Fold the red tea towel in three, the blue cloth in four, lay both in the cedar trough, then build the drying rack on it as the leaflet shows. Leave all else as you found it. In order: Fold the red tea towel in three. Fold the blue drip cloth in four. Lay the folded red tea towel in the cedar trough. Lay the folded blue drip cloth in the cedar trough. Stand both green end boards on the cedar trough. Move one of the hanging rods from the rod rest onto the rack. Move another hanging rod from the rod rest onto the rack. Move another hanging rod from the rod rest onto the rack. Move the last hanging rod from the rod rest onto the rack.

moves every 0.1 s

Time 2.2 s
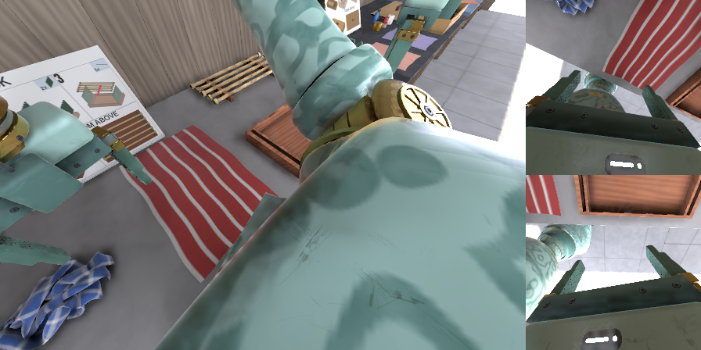C556 R558543342500600500548500588110e487503344 L446555271501600500547500588110e410494209 E439556

R500499500 L500499500
E509498
E532494
E564487
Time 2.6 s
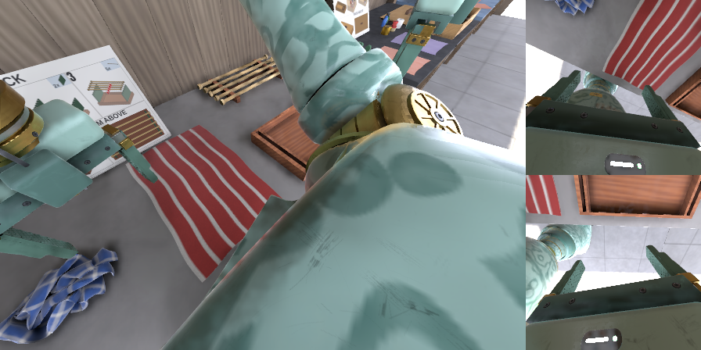C555 R564544338500600500554501584110e494504344 L448556274501600500553500585110e409494214 E442556

E599480
E627474
E643471
E646471
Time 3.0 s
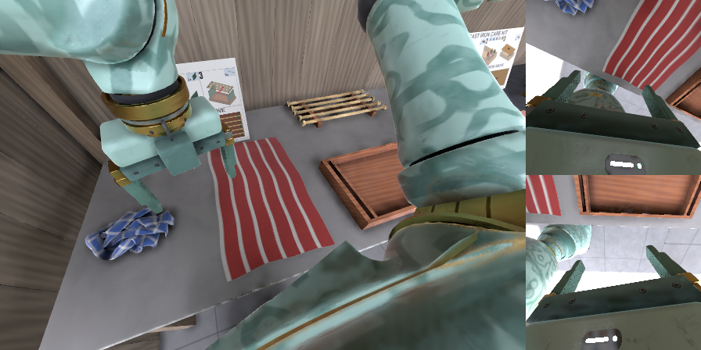C549 R608546289499600500588501547110e549506329 L475558291501600499588500548110e411496258 E472550

E635473
R500499499 E612477
E577484
hold
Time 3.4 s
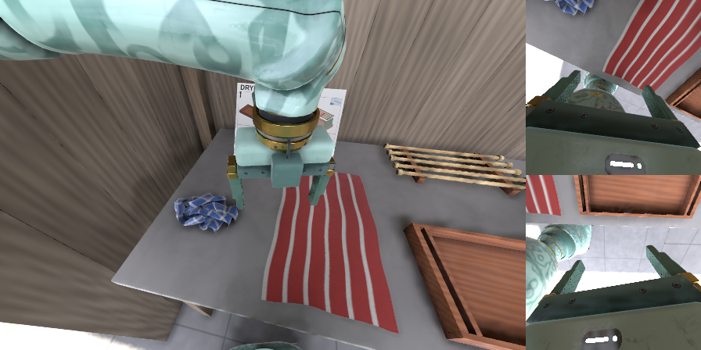C544 R622548233499600500600500503110e588507295 L504559293500600499600500504110e432498292 E498544

hold
hold
hold
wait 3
R500497499 L500497499
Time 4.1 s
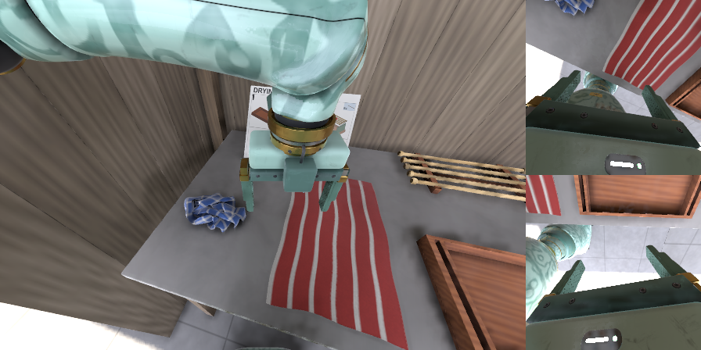C544 R622548228499600500600501500110e590508291 L507560293500600499600500501110e435498294 E500544

R500493499e498492498 L500492498e500487494
R500487498e496485497 L500486498e501477489
R499480498501500500500e494479496 L499479498501500500500e501471487
R499475498e493476495 L499475498e501471488
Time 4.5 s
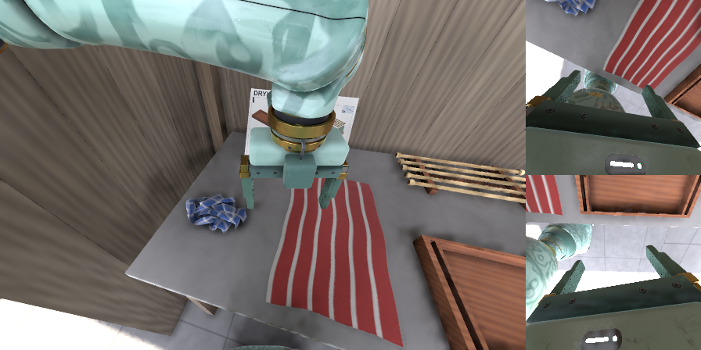C544 R622547230499600501600501500110e588506292 L507559294500600500600500501110e435494292 E500544

R500472500e492473495 L500471500e501470488
R500473500e493475495 L500473500e501472490
R500474500e493477496 L500474499e501473491
R500476499e494478496 L499476499e501475492
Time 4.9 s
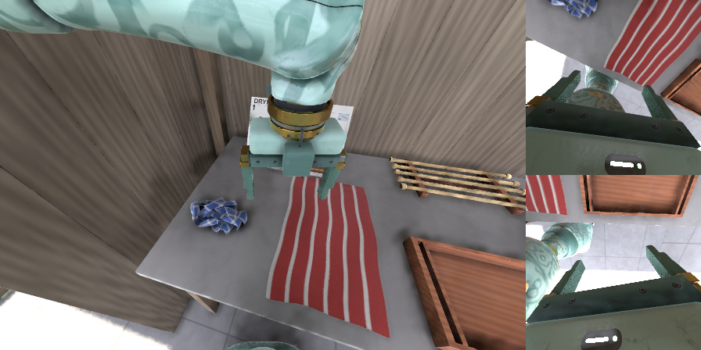C544 R622546233499600501600501499110e585505294 L507558298500600500600500501110e435492291 E500544

R500479499e495480497 L499479500e501478494
R499479500e495480497 L500479500e501479495
R499478500e495480497 L500478500e501478494
R500477500e495480497 L500478500e501478494
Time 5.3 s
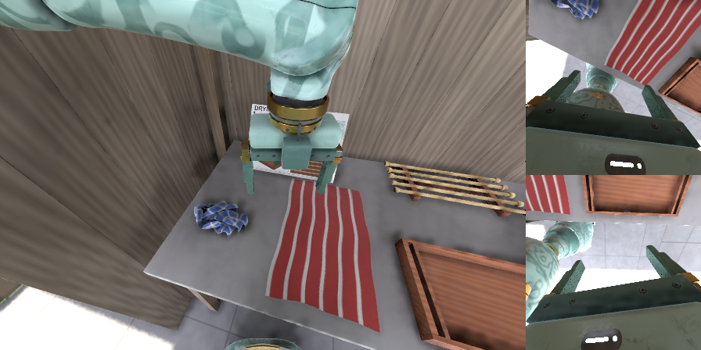C544 R622546236499600501600501500110e583506295 L507558301500600500600500501110e436492292 E500544

R500478500e496480497 L500478500e501479495
R500478500e495479497 L500478500e501478495
R500480500e496481498 L500480500e501479496
R500479500e496480498 L500479500e501479496
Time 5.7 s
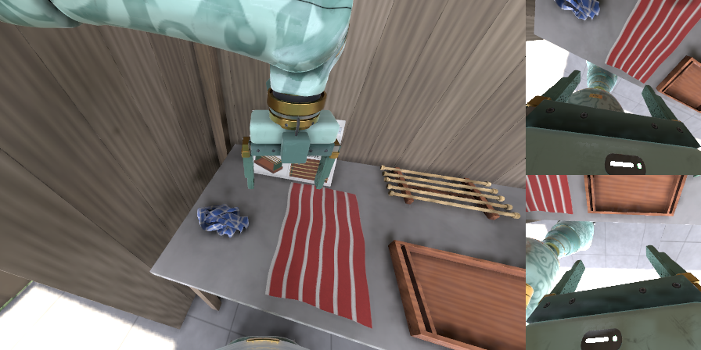C544 R622546239499600501600501500110e581506297 L507558304500600500600500501110e436491292 E500544

R500478500e496480498 L499479500e501479496
R500480500e496482499 L499481500e501481497
R499487500e497487500 L500487500e501484499
R499493500e498493501 Le501491500
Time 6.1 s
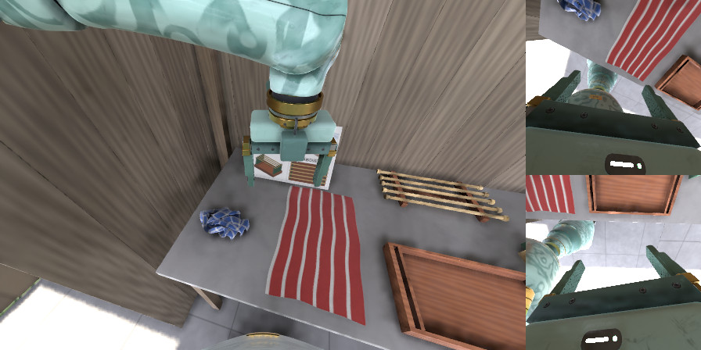C544 R622548241499600501600501499110e580507298 L507559306500600500600500501110e437492293 E500544

R500497500e499498501 L500498500
R500499500499500500500e499502501 L499499500499500500500
hold
hold
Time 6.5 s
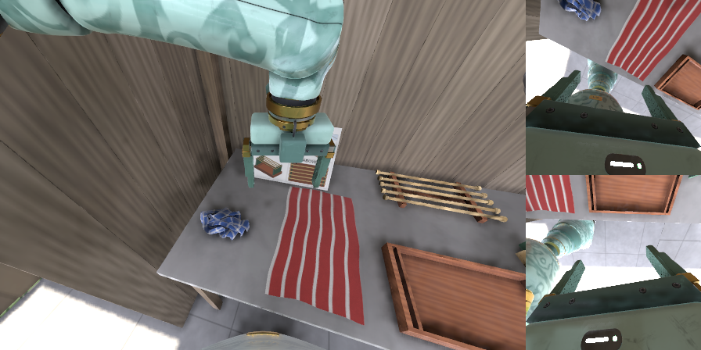C544 R622548242499600500600501499110e580508299 L506560306500600499600500501110e436492293 E500544

hold
hold
hold
R500499500499501500500
R500499499497502500500
